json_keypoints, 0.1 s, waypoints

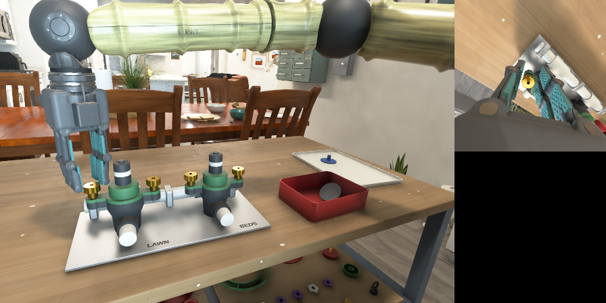R 698 397 919, 0 0 -100, 24 -97 0, 31. Camera 221 424 1105, 79 -53 -31, -55 -83 4
{"arm": {"points": [698.3, 396.6, 1038.6, 691.8, 421.3, 918.7, 704.1, 372.3, 918.6]}}

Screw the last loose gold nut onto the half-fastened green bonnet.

{"arm": {"points": [691.5, 405.9, 1039.2, 668.5, 417.3, 919.2, 713.4, 393.9, 919.1]}}
